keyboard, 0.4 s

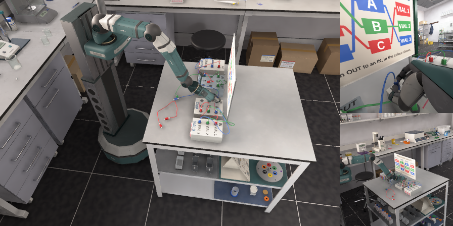R 259 1110 1053, 74 63 24, 37 -9 -92, 0, tips 18 35 106, 19 56 107, 6 45 63. Base. Camera 1173, -4 76 65, 100 5 0

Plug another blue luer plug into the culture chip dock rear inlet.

> d2 f7 s2 x1
